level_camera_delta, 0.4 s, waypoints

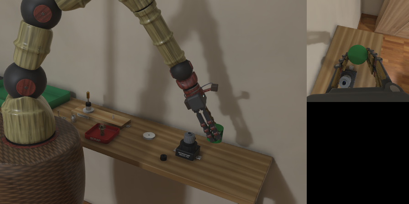R 268 634 1154, 52 84 -11, -21 0 -98, 57. Camera 792, 2 41 91, 100 -5 0

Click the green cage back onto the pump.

R421504572500492500492
